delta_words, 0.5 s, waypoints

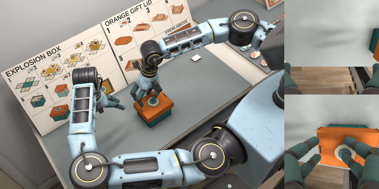R -60 907 660, -17 98 -12, 79 20 58, 42, tips 19 -29 131, 19 29 131, -19 27 130, -19 -29 131. L -217 865 552, 0 100 1, 82 0 57, 112, tips 19 85 120, 19 -85 119, -19 -84 120, -19 85 120. Base. Camera 1870, -6 80 60, 100 8 0

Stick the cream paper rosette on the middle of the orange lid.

R right 8 up 24 away 4 tipaway 0 open 22t500487500i500513501m500520501r500487500 L left 1 down 1 tipaway 0t500501500i500500500m500499499r500500500 B500500500
